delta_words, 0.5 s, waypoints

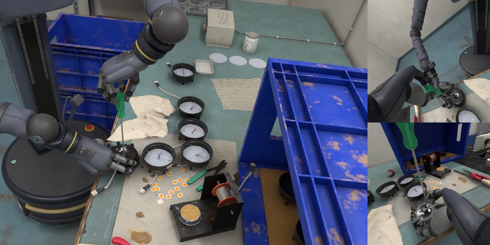R -114 714 632, 48 71 52, 73 1 -68, 77, tips 17 1 125, 24 92 126, 7 95 126, -11 43 56, -22 41 51. L -104 494 623, 0 100 0, 100 0 5, 10, tips 17 -35 124, 24 -60 125, 5 -60 125, -10 -43 56, -22 -41 51. Camera 743, 6 67 74, 100 -9 0

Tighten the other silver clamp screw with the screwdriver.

R left 3 down 2 near 5 ccw 13 close 15t491534496i499486500m501484498r500500500l500500500 L right 1 down 3 cw 1 close 10t491476489i498514495m501513493r500501500l501501500
